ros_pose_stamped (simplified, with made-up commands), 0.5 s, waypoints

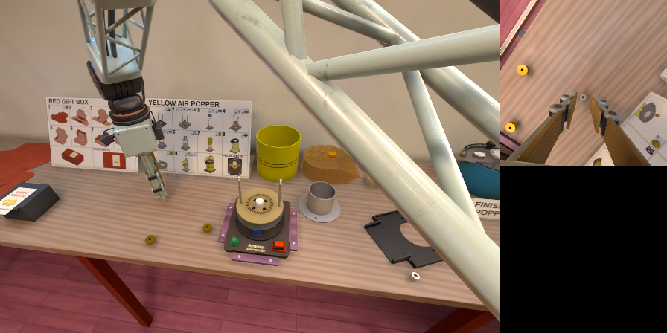R 674 728 60, 0 0 -100, 87 50 0, 32. Base. Camera 202 349 545, 77 13 -62, 14 -99 -3
pose: {position: {x: 0.6736, y: 0.7277, z: 0.0598}, orientation: {x: 0.501, y: 0.866, z: 0.001, w: 0.001}}
gripper: {position: 0.0319}
base: {forward: 0.0000, left: 0.0000, turn_left: 0.000}

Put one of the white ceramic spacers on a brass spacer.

pose: {position: {x: 0.6727, y: 0.7281, z: 0.0306}, orientation: {x: 0.501, y: 0.866, z: -0.001, w: 0.000}}
gripper: {position: 0.0000}
